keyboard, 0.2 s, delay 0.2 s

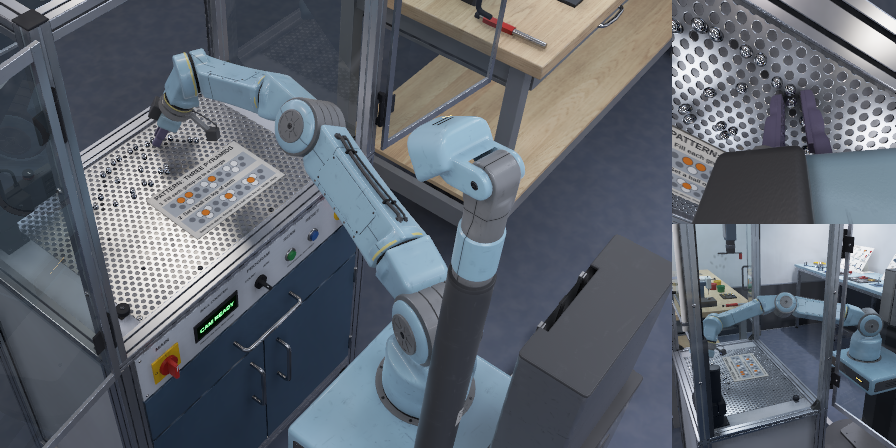R -323 1283 1415, -45 89 0, 0 0 100, 17. Base. Camera 2100, 3 73 68, 100 -3 0

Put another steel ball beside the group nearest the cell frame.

> x7
